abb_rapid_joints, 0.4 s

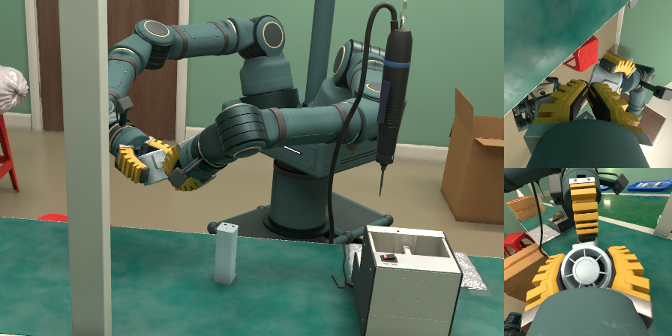R joints 2 84 44 52 18 49 80, 673 216 141, -7 97 -23, 100 7 -1, 51. L joints 48 76 82 57 136 -85 19, 671 274 151, 4 -77 -64, 18 -62 76, 0. Torso joints 7. Camera 1327 1143 615, -64 -67 -38, -74 67 7
T_ROB_R: MoveAbsJ [1.9,83.8,43.7,51.5,17.9,49.2,79.9], vmax, fine, tool0;
T_ROB_R: g_MoveTo 51.0;
T_ROB_L: MoveAbsJ [47.7,75.6,82.4,57.1,135.8,-84.7,18.8], vmax, fine, tool0;
T_ROB_L: g_MoveTo 0.1;
Set_torso [7.2];

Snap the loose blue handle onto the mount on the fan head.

T_ROB_R: MoveAbsJ [0.6,82.8,41.8,50.8,17.1,49.0,82.0], vmax, fine, tool0;
T_ROB_R: g_MoveTo 40.7;
T_ROB_L: MoveAbsJ [50.5,71.1,79.4,65.8,132.9,-75.1,32.8], vmax, fine, tool0;
T_ROB_L: g_MoveTo 0.0;
